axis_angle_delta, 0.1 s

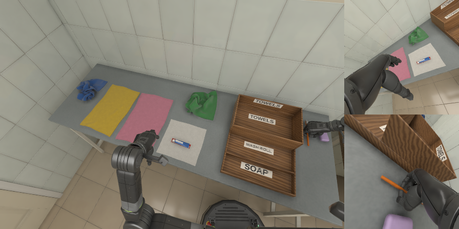R 571 -403 -3, 0 0 -100, 33 95 0, 0, tips 18 35 106, 19 56 108, 6 44 67, -10 40 59, -21 40 54. L 361 500 353, 0 0 -100, -98 17 0, 96, tips 15 12 123, 21 -106 124, 4 -106 125, -13 -107 122, -28 -104 102. Base. Camera 115 367 1010, 53 7 -84, 1 -100 -7

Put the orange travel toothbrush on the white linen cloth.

right position: 0.1 0.0 0.8; rotation: 0.52 -0.83 -0.20 0.1; gripper: 0.1; thumb: 0.1 0.3 -0.2; index: 0.1 -0.4 -0.2; middle: 0.0 0.0 -0.1; ring: 0.0 0.1 -0.1; little: 0.0 0.0 -0.1
left position: 0.0 0.0 0.0
base: 0.0 0.0 0.0
